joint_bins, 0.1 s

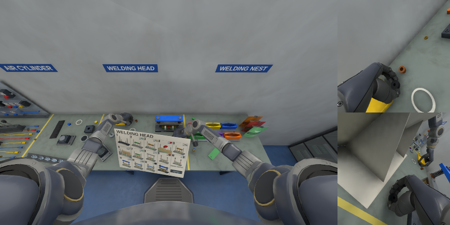R joints 37 32 -82 56 76 -54 -85, 422 -68 15, 0 0 -100, 0 100 0, 20, tips 16 30 124, 23 63 125, 6 66 125, -11 43 56, -22 42 51. L joints 43 38 -60 36 65 -31 -43, 579 323 16, 0 0 -100, -96 27 0, 20, tips 15 -30 124, 24 -65 125, 6 -65 125, -10 -43 56, -22 -42 51. Torso joints 770. Base. Head 0 54. Camera 107 1 821, 58 0 -81, 0 -100 0

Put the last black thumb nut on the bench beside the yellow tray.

128 128 128 128 128 128 128 52 128 126 128 128 130 128 128 130 128 128 128 128 128 128 128 128 128 128 128 128 128 128 52 128 131 128 128 126 128 128 126 128 128 128 128 128 128 128 128 128 128 128 128 128
